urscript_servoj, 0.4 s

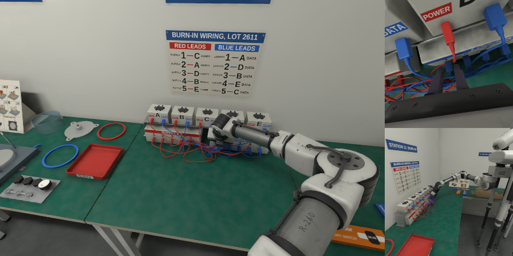R joints 51 97 -106 97 68 -57 63, 876 -47 80, 50 -5 -86, -11 -99 -1, 24. Torso joints 654. Base. Head 7 39. Camera 255 11 657, 77 10 -63, 13 -99 0
servoj([0.8833, 1.6995, -1.8436, 1.6951, 1.1882, -0.9862, 1.0962])
rq_move(200)
set_torso([0.654])
set_base([0.000, 0.000, 0.0000])
set_head([0.1259, 0.6754])

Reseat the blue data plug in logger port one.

servoj([0.8781, 1.6843, -1.8520, 1.6880, 1.1714, -0.9804, 1.1003])
set_base([0.000, 0.000, 0.0001])
